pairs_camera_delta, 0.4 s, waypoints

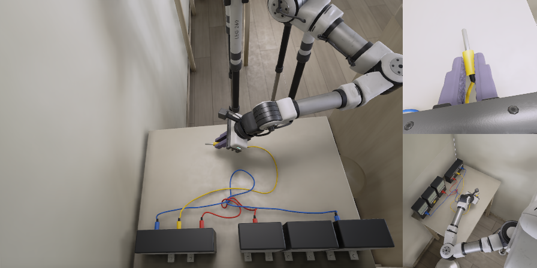R 61 31 804, -52 37 77, 9 -87 48, 12. Base. Camera 782, -14 -48 -87

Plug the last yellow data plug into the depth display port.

position x=+56 y=+23 z=-51 rotation rx=-3.5 ry=-11.9 rz=-21.4 grip=-12 | base forward=+0 left=+0 turn_left=+0.0
